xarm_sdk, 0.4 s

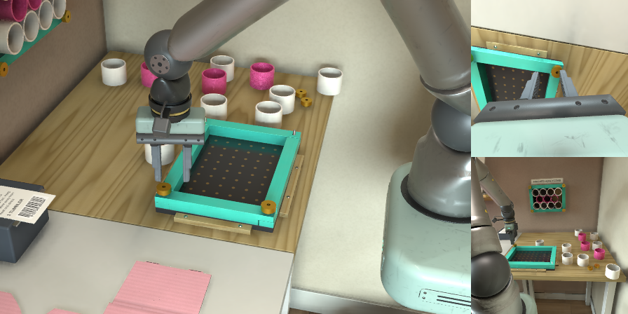R 513 120 84, 0 0 -100, 97 25 0, 37. Camera 204 1015 747, 18 -81 -55, -97 -23 3
arm.set_servo_cartesian([513.2, 120.0, 84.1, 179.8, 0.1, 104.5])
arm.set_gripper_position(288)

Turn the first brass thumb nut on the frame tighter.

arm.set_servo_cartesian([444.3, 119.5, 85.5, 180.0, 0.0, 138.4])
